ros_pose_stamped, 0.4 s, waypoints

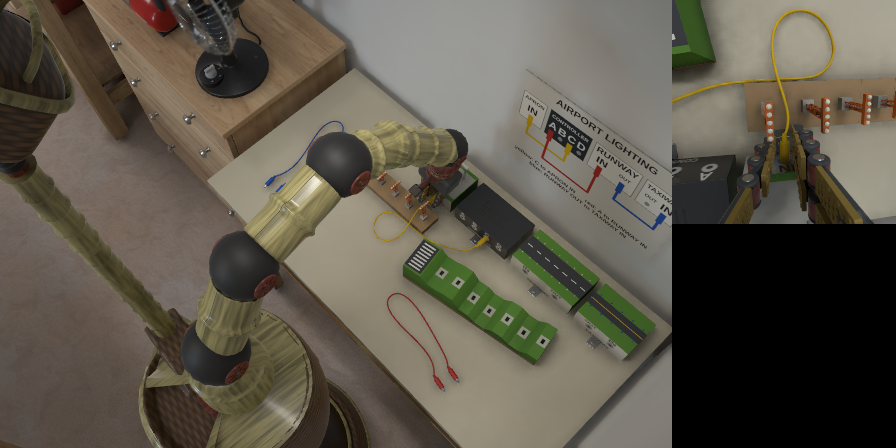R 677 106 54, 0 15 -99, -8 99 15, 19. Base. Camera 59 -480 1571, 23 40 -89, 78 -62 -8
pose: {position: {x: 0.6772, y: 0.1060, z: 0.0536}, orientation: {x: -0.040, y: 0.997, z: 0.073, w: 0.003}}
gripper: {position: 0.0192}
base: {forward: 0.0000, left: 0.0000, turn_left: 0.000}

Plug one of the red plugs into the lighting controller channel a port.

pose: {position: {x: 0.6725, y: 0.0857, z: 0.1276}, orientation: {x: -0.019, y: 0.997, z: 0.073, w: 0.005}}
gripper: {position: 0.0243}
base: {forward: 0.0002, left: 0.0000, turn_left: 0.000}
